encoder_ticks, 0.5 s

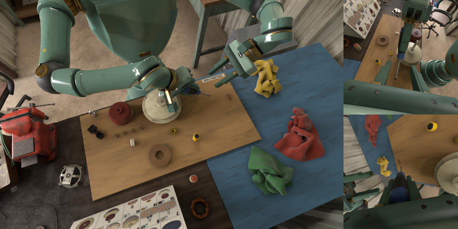R joints 92 17 -77 90 116 -72 -90, 500 95 271, 1 66 -75, 0 -75 -66, 29. L joints 77 53 -51 99 143 -98 -16, 500 179 303, -1 -71 -71, -100 1 0, 45. Torso joints 289. Base. Camera 770 -78 801, -36 13 -93, 34 94 0
3100,2239,1169,3077,3366,1232,1030,29,2927,2648,1465,3177,3673,933,1861,45,289,0,0,2048

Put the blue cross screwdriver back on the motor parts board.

3098,2241,1169,3081,3363,1235,1030,19,2894,2622,1461,3191,3622,976,1855,45,289,0,0,2048
